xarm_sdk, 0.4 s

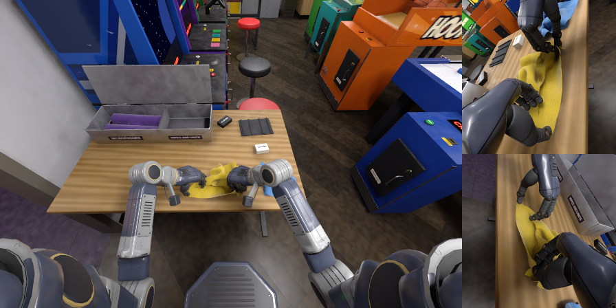R 416 -23 38, -1 -1 -100, 57 82 -1, 0, tips 15 44 122, 21 57 125, 4 57 125, -13 52 121, -28 54 109. L 426 144 24, -1 1 -100, -62 79 1, 46, tips 15 -16 124, 21 -77 126, 4 -77 126, -12 -77 122, -27 -80 109. Base. Head 0 52. Camera 108 0 659, 61 0 -79, 0 -100 0
right.set_servo_cartesian([416.4, -22.7, 37.8, -179.5, 0.0, 145.5])
right.set_gripper_position(0)
right.move_thumb(15.5, 43.7, 121.7)
right.move_index(20.8, 56.9, 125.0)
right.move_middle(3.7, 56.8, 124.9)
right.move_ring(-12.9, 51.8, 121.3)
right.move_little(-27.9, 53.6, 108.9)
left.set_servo_cartesian([425.8, 143.6, 24.0, 179.3, 0.2, -142.0])
left.set_gripper_position(406)
left.move_thumb(14.8, -16.5, 124.3)
left.move_index(21.1, -77.1, 125.6)
left.move_middle(3.7, -77.5, 125.7)
left.move_ring(-12.2, -77.5, 121.6)
left.move_little(-27.1, -80.1, 108.9)
base.move(0.0, 0.0, 0.0)
head.move(0.1, 52.0)

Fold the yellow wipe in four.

right.move_thumb(17.4, 61.0, 113.6)
right.move_index(20.1, 43.8, 119.9)
right.move_middle(4.6, 50.9, 122.5)
right.move_ring(-12.9, 51.7, 121.3)
right.move_little(-27.8, 53.6, 109.0)
left.set_servo_cartesian([425.6, 144.5, 12.2, 179.3, 0.1, -144.2])
left.set_gripper_position(405)
left.move_thumb(14.7, -16.6, 124.3)
left.move_index(21.2, -76.9, 125.6)
left.move_middle(3.6, -77.3, 125.7)
left.move_ring(-12.1, -77.6, 121.6)
